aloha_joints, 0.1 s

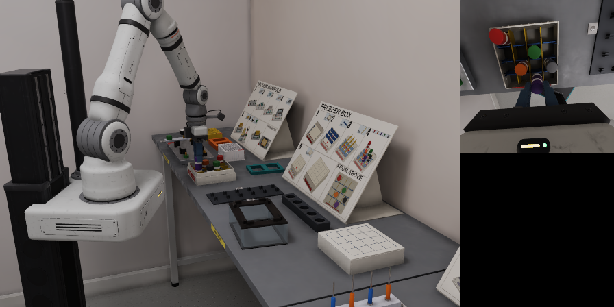R joints -63 23 126 0 31 38, 245 367 934, -1 0 -100, 42 -91 0, 24. Torso joints 530. Base. Camera 554 -1178 1410, -12 95 -28, 99 12 -3
[-1.101, 0.399, 2.201, 0.009, 0.549, 0.665, 0.22, 0.530, 0.000, 0.000, 0.000]

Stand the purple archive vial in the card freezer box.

[-1.101, 0.410, 2.204, 0.009, 0.534, 0.665, 0.18, 0.530, 0.000, 0.000, 0.000]
